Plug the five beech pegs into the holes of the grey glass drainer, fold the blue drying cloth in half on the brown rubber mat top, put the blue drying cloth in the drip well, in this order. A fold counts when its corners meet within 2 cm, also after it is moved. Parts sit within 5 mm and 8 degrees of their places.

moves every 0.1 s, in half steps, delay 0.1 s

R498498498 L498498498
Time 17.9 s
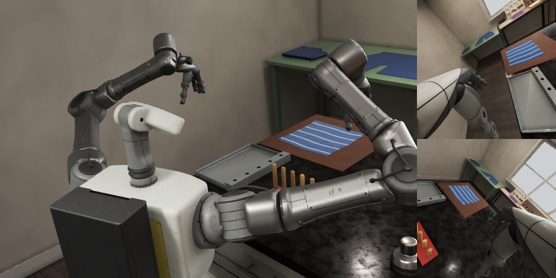C524 R588636576500600500547500588103t509490633i525612635m507613635r489613631e594633480 L470639672500600500453500412104t509510633i525388635m506387635r489387631e380632641

R498496498t501503501i500497501m500496500r500496500 Lt501496501i500504501m500504500r500504500
Rt501507501i500493501m500493500r500493500 L498496498t501493501i500507501m500507500r500507500
R496496498t502510500i500490500m500490500r500490500 L496494498t502490500i500510500m500510500r500510500
R496496498t502511500i500490500m500489500r500490500 Lt502490500i500510500m500511500r500511500
Rt502509499i500491499m500489500r500489500 Lt502490500i500510500m500511500r500511500
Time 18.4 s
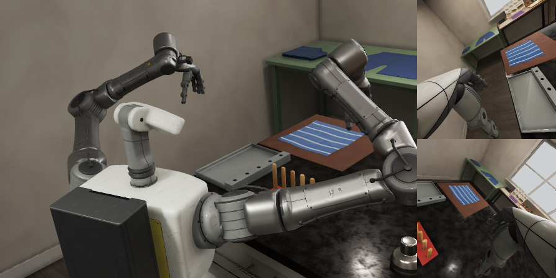C524 R588636576500600500547500588092t510497634i525604636m506606635r489606631e594633480 L470639672500600500453500412092t510503634i525395636m506394635r489394631e380632641

Rt500505500i500498500m500498500r500495500 Lt502490500i500510500m500511500r500511500
Rt501520500i499489500m500494500r500496500 Lt502490500i500510500m500511500r500511500
Rt500501500i500499500m500498500 Lt502490500i500510500m500511500r500511500
Rt500506500i500497500m500497500 Lt502490500i500510500m500511500r500511500
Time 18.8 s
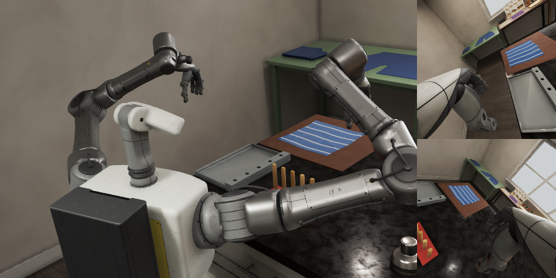C524 R588636576500600500547500588072t512508634i525596636m506598635r489597631e594633480 L470639672500600500453500412066t512490634i525408636m506408635r489408631e380632641

R496496498t499492500i501502500 L496498498t502490500i500510500m500511500r500511500
Lt501491500i500511499m500511500r500511500
R496496498i500501500 L496498498t501491500i500506499m500505500r500505500
Lt501492500i500506500m500505500r500505500
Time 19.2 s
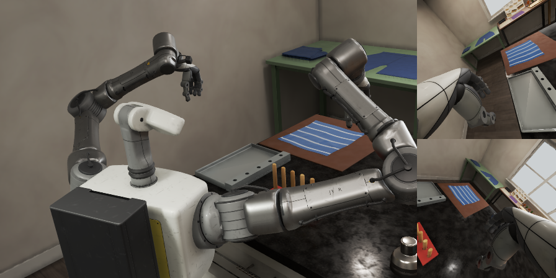C524 R588636576500600500547500588069t512509634i525594636m506595635r489596631e594633480 L470639672500600500453500412041t514478634i525421636m506422635r489422631e380632641

Lt500497500i500504500m500504500r500504500
Lt500497500i500504500
Lt500494499i500503499m500502499
Lt500499500i500501500m500501500
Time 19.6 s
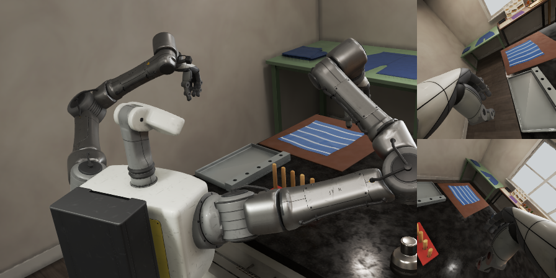C524 R588636576500600500547500588071t511507634i525595636m506595635r489596631e594633480 L470639672500600500453500412028t515472634i525427635m506428635r489428631e380632641

Lt500496499i500502500m500501500 B498503496
Lt501488497i499507499m500504499 B496507489
Lt500498500i500501500m500501500 B493511481
Lt499504501i500498500m500499500 B490516474
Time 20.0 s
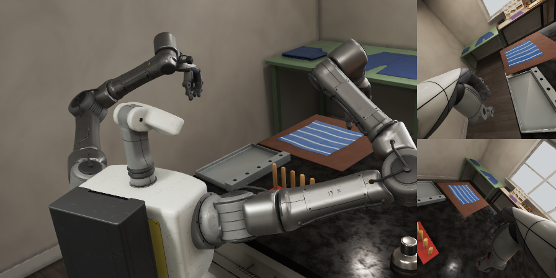C524 R588636574499600500549500587071t511507634i525595636m506595635r489596631e592633478 L471639672500600500451500413020t516466633i524431635m506430635r489428631e380632642

Li501495501m500497501 B488521467
Lt499505501 B486525461
B484528454
B481532448
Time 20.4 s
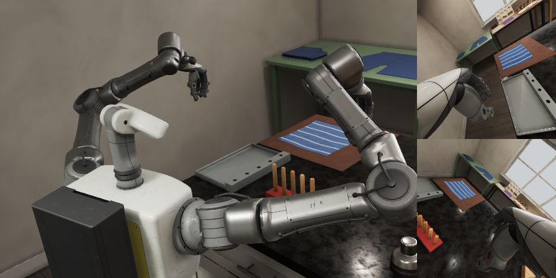C524 R584636559500600500557500582071t511507634i525595636m506595635r489596631e579632463 L477639668500600500443500418025t515469634i525428635m506428635r489428631e384632646

B479536442
B478540437
B477543432
B476545428
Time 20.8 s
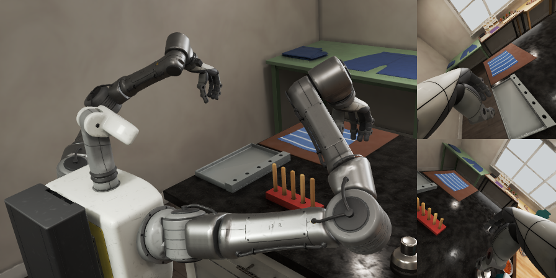C524 R574636533499600500570500571071t511507634i525595636m506595635r489596631e552633440 L487639659500600500430500429026t515470634i525428635m506428635r489428631e392632654

B474548425
B473550422
B473551419
B473552418
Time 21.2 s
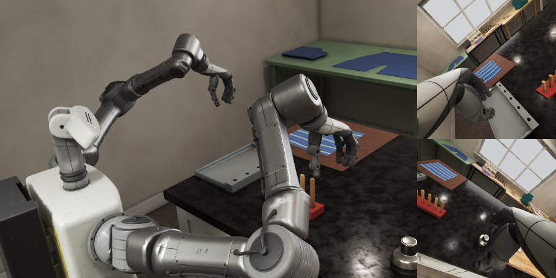C524 R554636503499600500584500554071t511507634i525595636m506595635r489596631e512633417 L498639645500600500416500446026t515470634i525428635m506428635r489428631e404632662

B472553417
B472553416
R496498502 B472553416
B472552418
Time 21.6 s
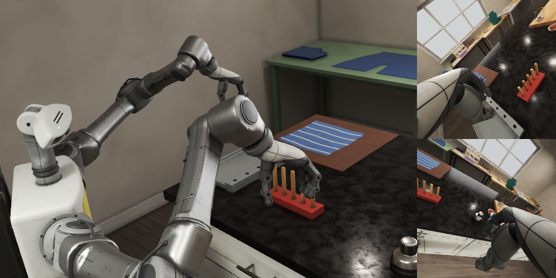C524 R525636476500600500595500531071t511507634i525595636m506595635r489596631e462633403 L506639628500600500405500469026t515470634i525428635m506428635r489428631e420632667

B473551420
B474549422
B474548424
B475545428
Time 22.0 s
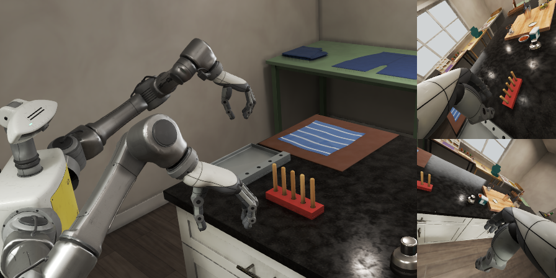C524 R490636457500600500600500506071t511507634i525595636m506595635r489596631e412633402 L509639609500600500400500493026t515470634i525428635m506428635r489428631e435632668

B477543432
B478539437
B480536442
B482533448
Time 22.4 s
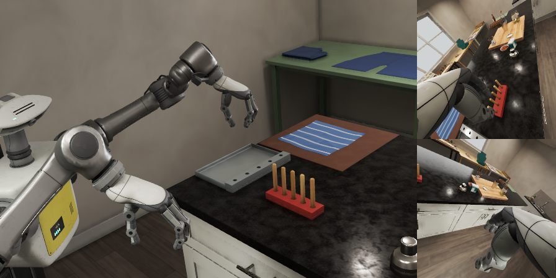C524 R459636448500600500599500486071t511507634i525595636m506595635r489596631e370633410 L509639593500600500401500514026t515470634i525428635m506428635r489428631e448632666

B484529454
B485524461
B488520467
B490516474
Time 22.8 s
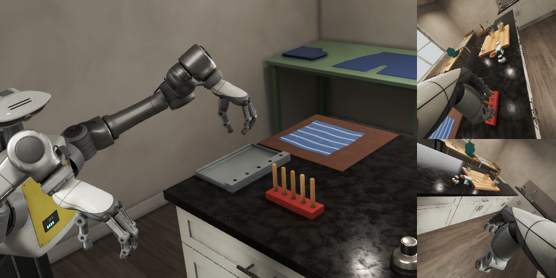C524 R436636447500600500596500472071t511507634i525595636m506595635r489596631e343633421 L506639582500600500404500528026t515470634i525428635m506428635r489428631e457632663

B493512481
B496507489
hold
hold
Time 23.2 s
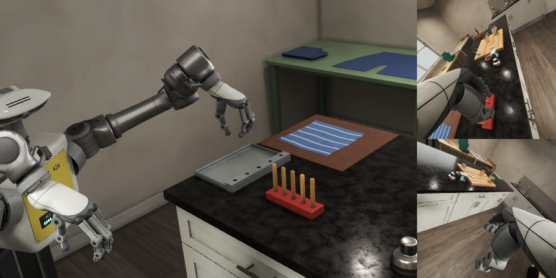C524 R426636447500600500594500466071t511507634i525595636m506595635r489596631e332633427 L505639578500600500406500534026t515470634i525428635m506428635r489428631e461632662

hold
hold
hold
hold
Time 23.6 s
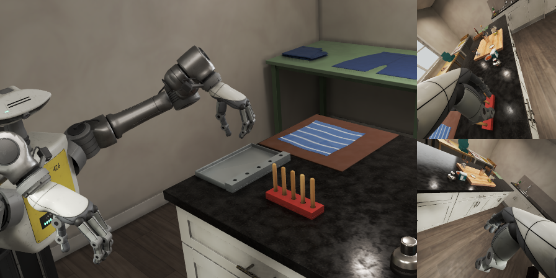C524 R427636446500600500594500466071t511507634i525595636m506595635r489596631e332633427 L505639577500600500406500534026t515470634i525428635m506428635r489428631e461632662

hold
hold
hold
hold
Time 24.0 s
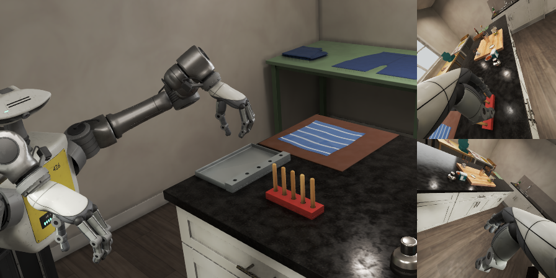C524 R427636446500600500594500466071t511507634i525595636m506595635r489596631e332633427 L505639578500600500406500534026t515470634i525428635m506428635r489428631e461632662

L508512518500492498500
L521530532500482496500
L533544545500474494500
L541552555500468492500
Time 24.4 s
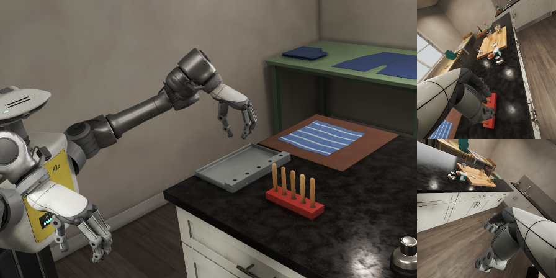C524 R426636446500600500594500466071t511507634i525595636m506595635r489596631e332633427 L507642580501600500404501528026t515470634i525428635m506428635r489428631e460634664

L541556557500466490500
L541556555502466490500
L541556555502466492500
L541556555500466492500
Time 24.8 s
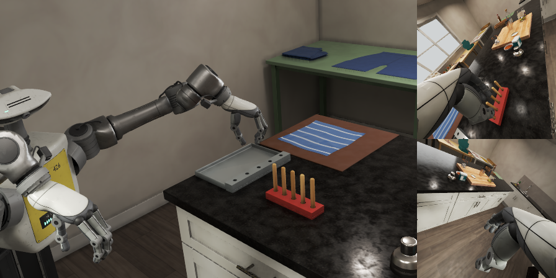C524 R427636446500600500594500466071t511507634i525595636m506595635r489596631e332633427 L517654592508600501400507504026t515470634i525428635m506428635r489428631e459640670

L541556557502466490500
L541556557502466490500
L541556555500466490500e500528506
L541554551500466492500e502522500
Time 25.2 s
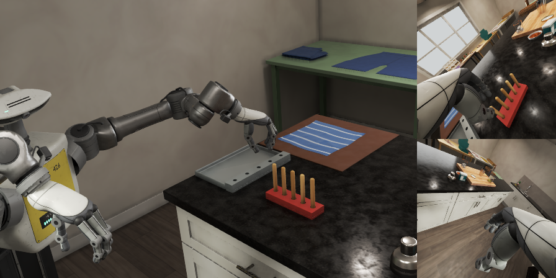C524 R427636446500600500594500466071t511507634i525595636m506595635r489596631e332633427 L527666604513599504403514478026t515470634i525428635m506428635r489428631e458647674

L533544543502472492500
L523530532502480494500
L510514518
hold
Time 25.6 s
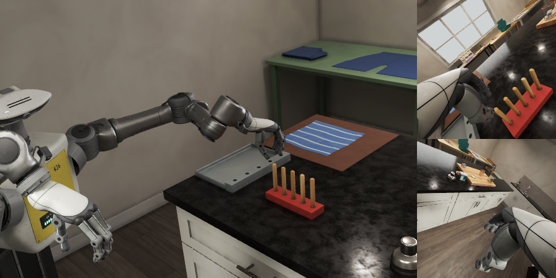C524 R427636446500600500594500466071t511507634i525595636m506595635r489596631e332633427 L535676613517598508411519459026t515470634i525428635m506428635r489428631e458651675

L496498502
hold
hold
hold
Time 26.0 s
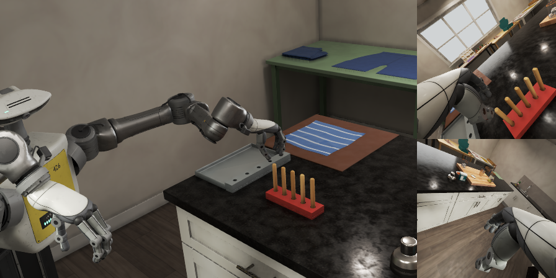C524 R426636446500600500594500466071t511507634i525595636m506595635r489596631e332633427 L535677614517598508411519458026t515470634i525428635m506428635r489428631e458652675

L498522500502498498500
L496548500502498496500
L496568500502500496500
L498576500502500496500
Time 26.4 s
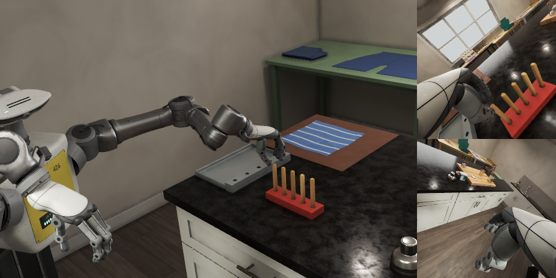C524 R427636446500600500594500466071t511507634i525595636m506595635r489596631e332633427 L535684614519598509412521457026t515470634i525428635m506428635r489428631e458655675

L498580500e500536500
L498578502500500496500
L498566502
L496552502500500498500t500498500i500502500m500502500r500502500
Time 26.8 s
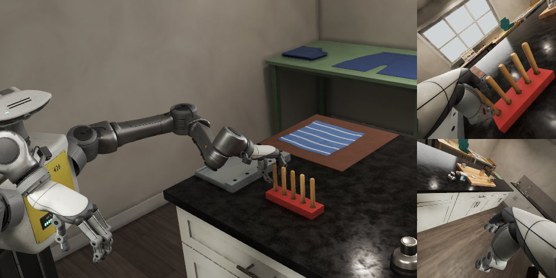C524 R427636446500600500594500466071t511507634i525595636m506595635r489596631e333633427 L535701614521597510413524457026t515470634i525428635m506428635r489428631e457663676

L496532502t501495500i500505500m500505500r500505500
L498512500t501495500m500505500
L498504500t501495500i500505500m500505500r500505500
Lt500501500i500505500m500505500r500505500
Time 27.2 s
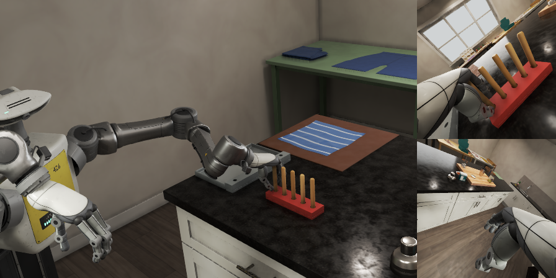C524 R426636446500600500594500466071t511507634i525595636m506595635r489596631e333633427 L535706614522597510413524457018t516467634i525433635m506433635r489433631e457667676

Li500505500m500505500r500505500
Li500505500m500505500r500505500
Li500506500m500505500r500505500
Li500506500m500505500r500505500
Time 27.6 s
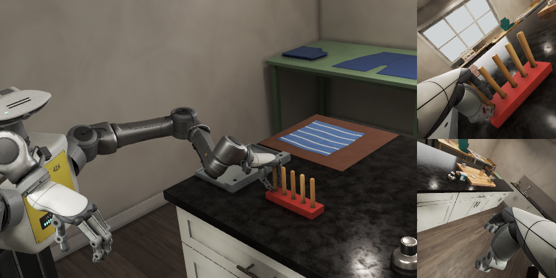C524 R426636446500600500594500466071t511507634i525595636m506595635r489596631e333633427 L535706614522597510413524457013t516468634i525439636m506439636r489439631e457667676

Li500506500m500506500r500505500
Lt501495499i499502499m500501499r500505500
Lt501490498i498504498m500501499
Lt501487497i498505497m500501498
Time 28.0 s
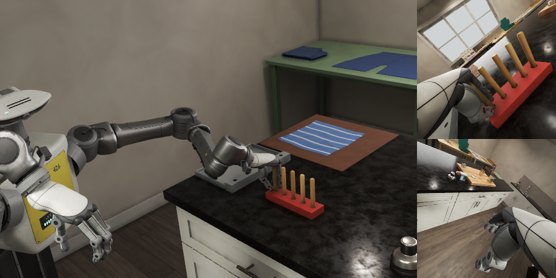C524 R426636446500600500594500466071t511507634i525595636m506595635r489596631e333633427 L535706614522597510413524457008t516467634i525442636m506443635r489445632e457667676

Lt501489497
Lt501488497i499508497m500504498r500502500
Lt501489497
Lt500489497
L500500502t500489497
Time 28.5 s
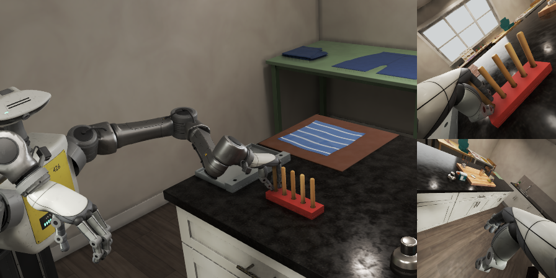C524 R426636446500600500594500466071t511507634i525595636m506595635r489596631e333633427 L535707614522597510413524457006t516465634i525442635m507443635r489447632e457667676

L500482502t500489497
L498458502t500489497
L492440504t500489497
L486438508502502500500t500489497e498464506
